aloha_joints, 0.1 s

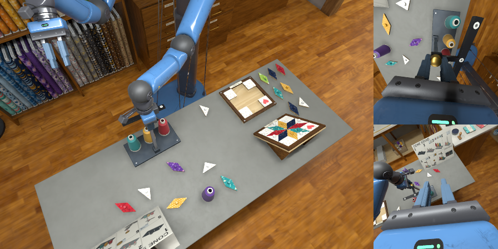R joints -8 64 80 24 -102 162, 757 -38 1462, 55 47 -69, 64 -77 -1, 28. L joints -1 55 55 0 -110 142, 708 207 1177, 0 0 -100, -63 -77 0, 27. Torso joints 840. Base. Camera 1051 524 2005, -43 -19 -88, -42 91 1
[-0.014, 0.959, 0.964, -0.002, -1.926, 2.471, 0.29, -0.132, 1.122, 1.398, 0.410, -1.778, 2.823, 0.30, 0.840, 0.000, 0.000, 0.000]

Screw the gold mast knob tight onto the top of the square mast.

[-0.015, 0.961, 0.958, -0.004, -1.922, 1.998, 0.00, -0.132, 1.123, 1.396, 0.410, -1.777, 2.823, 0.30, 0.840, 0.000, 0.000, 0.000]
